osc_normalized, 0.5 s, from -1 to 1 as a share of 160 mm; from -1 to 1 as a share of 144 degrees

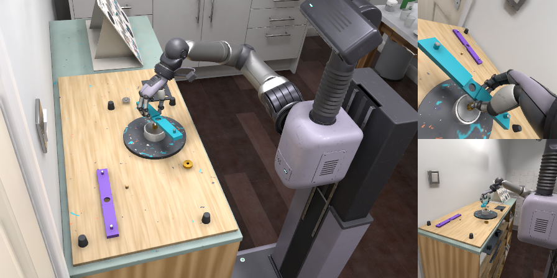R 428 -283 119, -4 18 -98, 96 29 1, 24, tips 12 21 104, 20 57 106, 5 58 105, -8 36 46. Base. Camera 620 655 898, -28 -69 -67, -95 30 9

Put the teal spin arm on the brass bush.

[-0.020, -0.160, -0.120, 0.004, 0.004, -0.068, 0.76, 0.000, 0.000, 0.000, 0.000, 0.000, 0.000, 0.000, 0.000, 0.000, 0.000, 0.000, 0.000, 0.000, 0.000, 0.000]
